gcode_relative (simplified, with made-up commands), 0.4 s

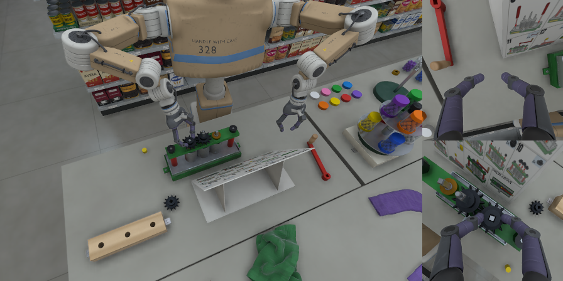R 395 -193 191, 33 31 -89, 71 -71 2, 30, tips 0 -23 145, 0 23 147. L 386 248 147, 19 -1 -98, -4 -100 0, 31, tips 0 24 146, 0 -23 146. Base. Camera 885 -230 944, -52 14 -84, 20 98 3

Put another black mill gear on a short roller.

T1 G91 G1 X0.4 Y0.2 Z-1.7 A0.0 B0.0 C0.0 S40.6
T1 M100 (thumb) 0.0 -24.7 8.6
T1 M100 (index) 0.0 34.3 12.7
T2 G91 G1 X0.0 Y0.0 Z0.0 A0.0 B0.0 C0.0 S31.4
